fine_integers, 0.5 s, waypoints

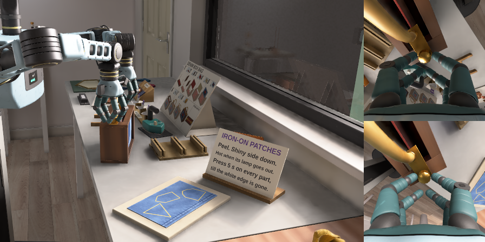R 399 -128 167, 0 0 -100, 86 -51 0, 25, tips 18 -21 131, 19 21 130, -19 10 128, -19 -10 127. L 420 118 167, 0 0 -100, -86 51 0, 26, tips 19 22 131, 19 -21 131, -19 -10 128, -19 11 128. Base. Camera 598 -1445 603, 3 95 -32, 100 -2 3
39942,-12842,16750,27257,15580,24,2487,1816,-2053,13079,1857,2054,13007,-1857,1002,12751,-1857,-975,12747,42034,11765,16661,-15507,27320,-24,2645,1899,2178,13116,1857,-2087,13098,-1857,-977,12800,-1857,1062,12773,0,0,0

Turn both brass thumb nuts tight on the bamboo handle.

42127,-12621,16723,12603,28795,14,2715,1812,-2069,13076,1857,2190,13155,-1857,2011,13043,-1857,-2085,13064,39872,11595,16715,-28720,12675,-26,2754,1848,2178,13081,1857,-2195,13099,-1857,-2011,13039,-1857,2141,13117,-4,-1,0
